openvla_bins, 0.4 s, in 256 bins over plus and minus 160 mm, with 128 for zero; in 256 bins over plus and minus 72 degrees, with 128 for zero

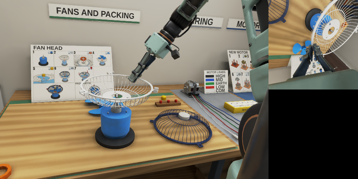R -1 -49 763, -62 75 24, -41 -4 -91, 6. Base. Camera 447, 7 -93 -36

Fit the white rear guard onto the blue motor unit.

127 147 136 128 128 128 0 128 128 128
